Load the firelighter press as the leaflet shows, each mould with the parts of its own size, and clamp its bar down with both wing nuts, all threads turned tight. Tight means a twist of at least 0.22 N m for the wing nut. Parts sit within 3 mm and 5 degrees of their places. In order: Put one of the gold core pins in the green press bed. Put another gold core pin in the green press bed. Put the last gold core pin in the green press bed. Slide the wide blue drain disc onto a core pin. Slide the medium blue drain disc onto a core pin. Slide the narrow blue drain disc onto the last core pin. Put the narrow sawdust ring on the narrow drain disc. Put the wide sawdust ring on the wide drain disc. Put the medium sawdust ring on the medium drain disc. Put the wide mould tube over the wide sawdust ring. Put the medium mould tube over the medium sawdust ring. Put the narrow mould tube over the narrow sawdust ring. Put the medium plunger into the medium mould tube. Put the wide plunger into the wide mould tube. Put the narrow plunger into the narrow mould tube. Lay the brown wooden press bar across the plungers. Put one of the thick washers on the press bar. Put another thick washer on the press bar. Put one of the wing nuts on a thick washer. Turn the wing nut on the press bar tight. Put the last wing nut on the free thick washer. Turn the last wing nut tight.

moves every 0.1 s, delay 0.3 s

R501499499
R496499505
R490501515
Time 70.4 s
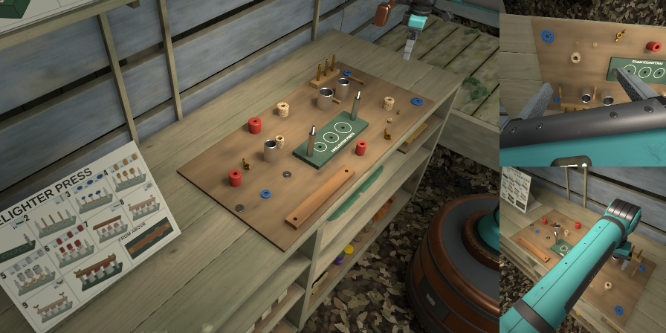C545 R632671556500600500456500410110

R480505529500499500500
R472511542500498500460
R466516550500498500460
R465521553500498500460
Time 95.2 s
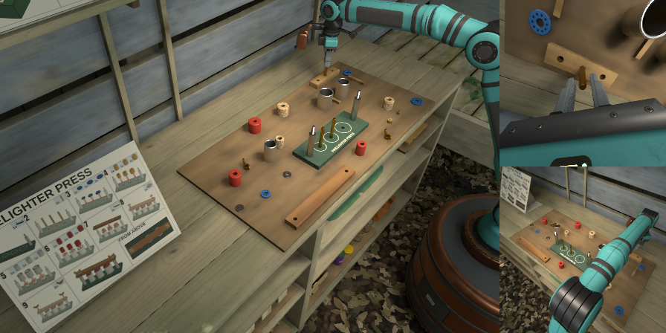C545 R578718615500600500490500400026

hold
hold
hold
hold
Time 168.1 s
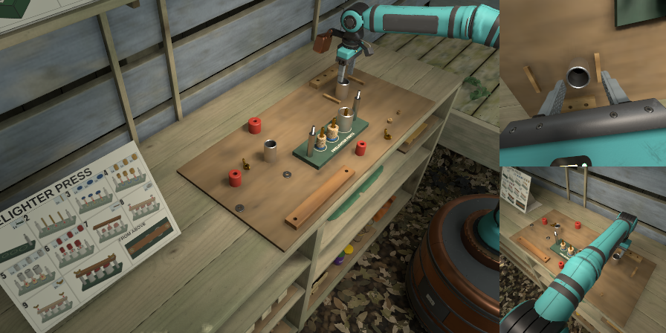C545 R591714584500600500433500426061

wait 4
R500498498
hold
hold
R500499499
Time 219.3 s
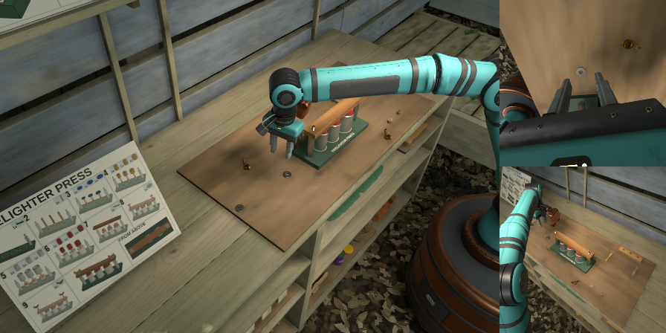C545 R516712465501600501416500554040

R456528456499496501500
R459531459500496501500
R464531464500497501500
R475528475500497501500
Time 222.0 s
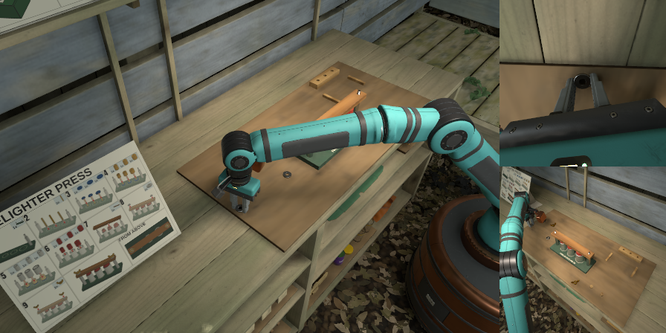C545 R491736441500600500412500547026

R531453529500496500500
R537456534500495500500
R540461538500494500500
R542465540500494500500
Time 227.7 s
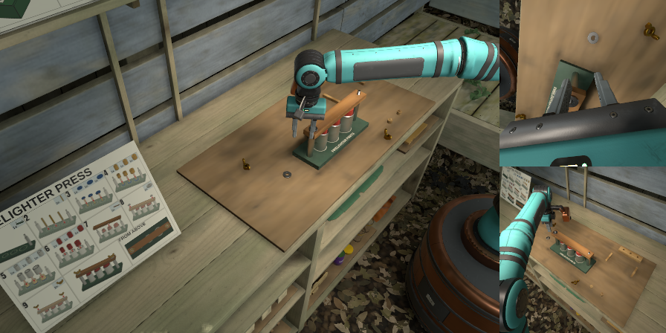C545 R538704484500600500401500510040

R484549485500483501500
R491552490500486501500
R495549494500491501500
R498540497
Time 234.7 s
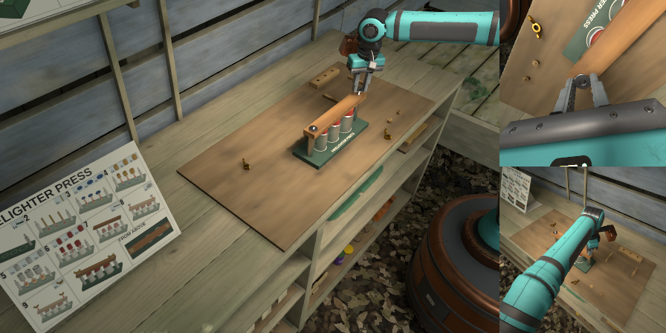C545 R594702542499600500401499484026

hold
R501500500
hold
hold
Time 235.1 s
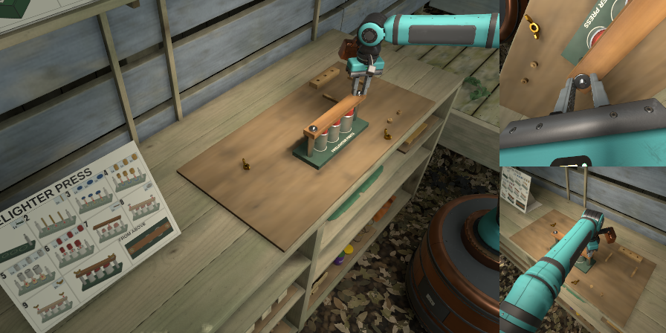C545 R594704542499600500401499484026

R500500500500500500514
hold
hold
R501500499
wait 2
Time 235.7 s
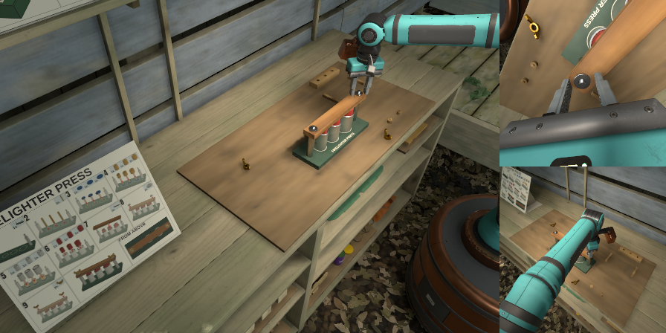C545 R594704542499600500401499484040

R501490500
R502480498
R510473493
R520475485500499500493
R530493478
R535515473500498500500
R536533472
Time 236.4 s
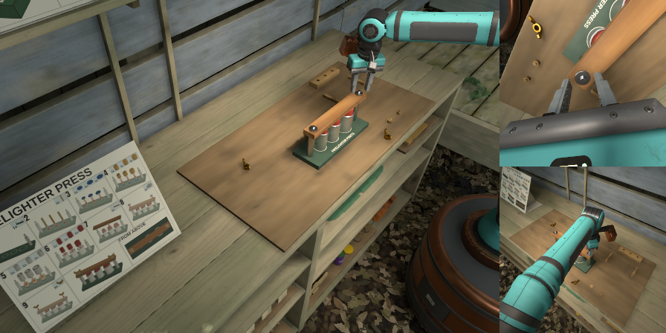C545 R595699541499600500401499484040

R535541472
R534544473500499500500
R532545474500498500500
R529543477
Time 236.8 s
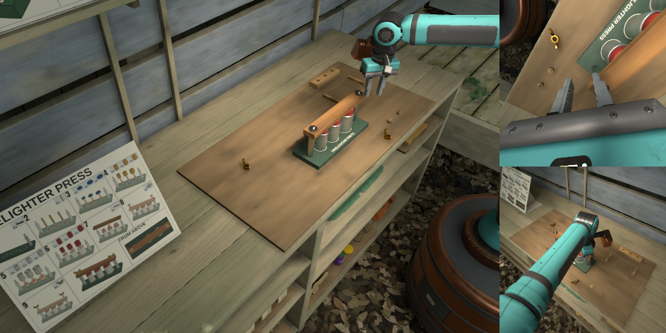C545 R606704533499600500402499482033

R525540481
R519531486
R513522490
R507511494
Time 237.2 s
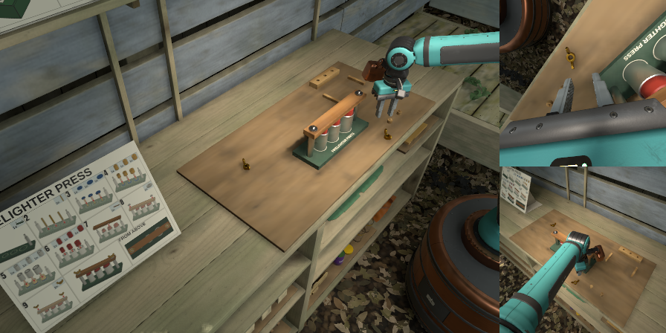C545 R616719524499600500402499480033

R504504497
hold
hold
hold
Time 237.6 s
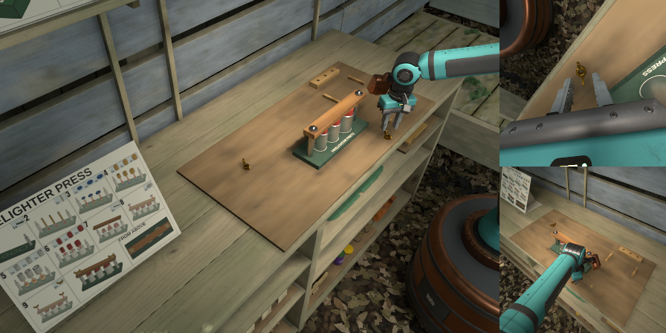C545 R621727521499600500402499480033

R501506500
R501514500
R501520500
R500521500
R501519499
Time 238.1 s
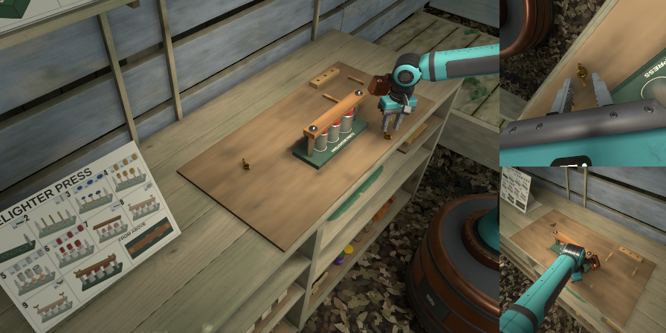C545 R621729521499600500402499480033

R501515499
R501509499
hold
hold
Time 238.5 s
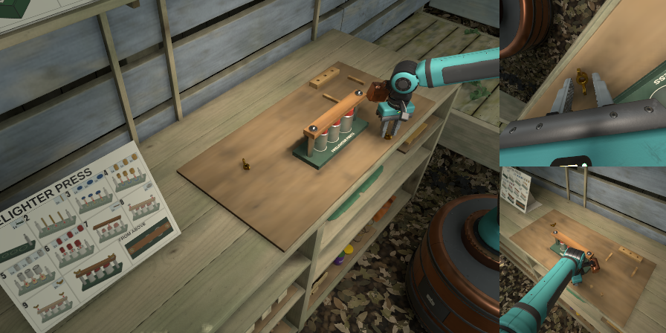C545 R621735521499600500402499480033

R501499500500500500477
hold
hold
hold
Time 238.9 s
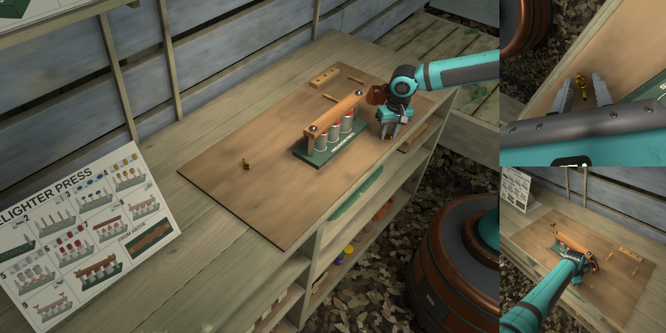C545 R621737521499600500402499480033

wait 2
R501488500
R500476500
R499459501500499500500
R496448503500497500500
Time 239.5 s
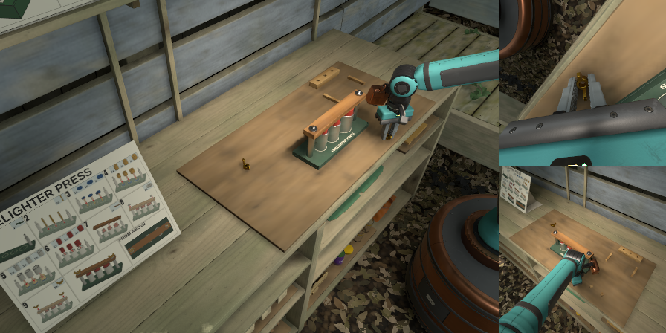C545 R621737521499600500402499480019

R489443509500495500500
R481443516500493500500
R473447523500492500500
R467452528500491500500
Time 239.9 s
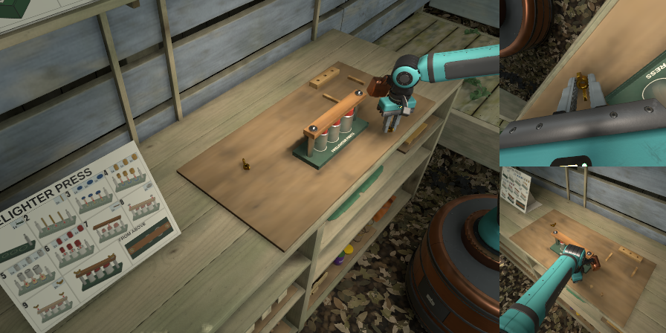C545 R620723522499600500402499478019

R463457531500491500500
R461461532500491500500
R461467531500492500500
R464474529500493501500
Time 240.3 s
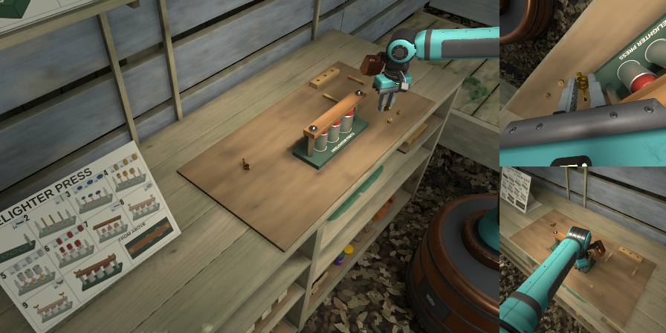C545 R611706530499600500405499469019

R471484523500495501500
R480493516
R489498509500498500500
hold
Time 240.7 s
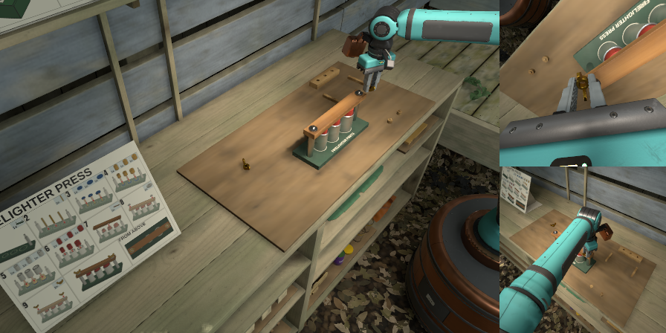C545 R598695540499600499408499460019

hold
hold
hold
R502506498
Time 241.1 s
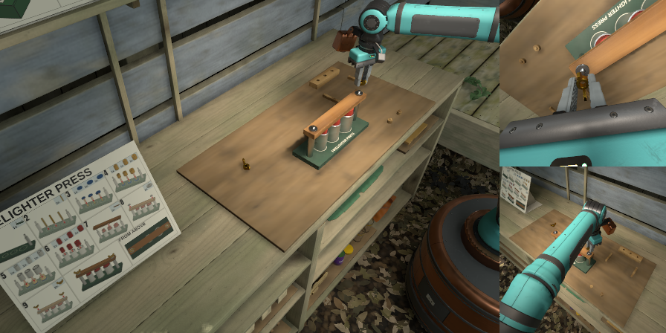C545 R594695543499600499409499458019

R502512496
R502515496
R501513497
R501510499
R501508499
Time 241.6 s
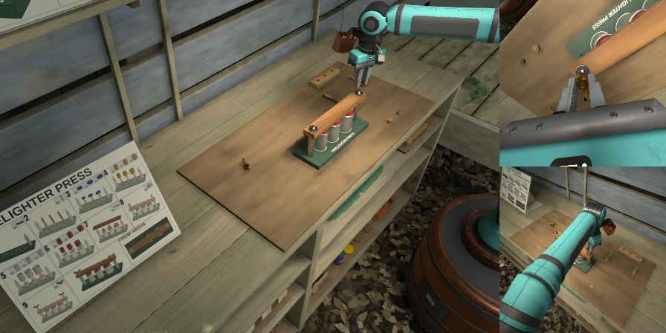C545 R594697543499600499409499458019

hold
hold
hold
R500499499500523500500
